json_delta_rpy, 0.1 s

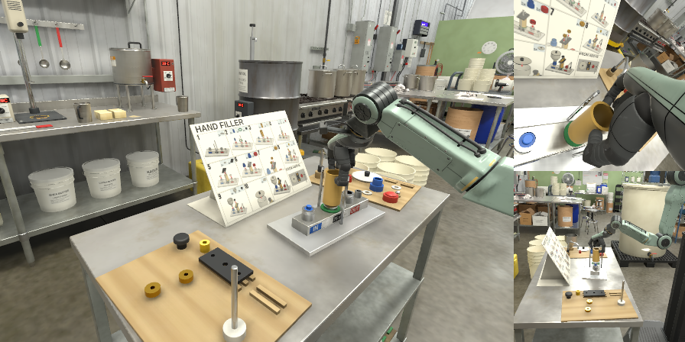R 547 -31 135, 2 -2 -100, 77 -64 3, 27, tips 22 25 129, 22 88 130, 8 54 75, -13 52 67. Base. Camera 121 613 437, 71 -60 -36, -64 -77 3

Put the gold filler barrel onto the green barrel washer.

{"arm": {"position": {"x": 0.0, "y": -0.1, "z": -2.4}, "rotation": {"roll": -0.2, "pitch": -0.1, "yaw": 0.0}, "grip": 0.10}}
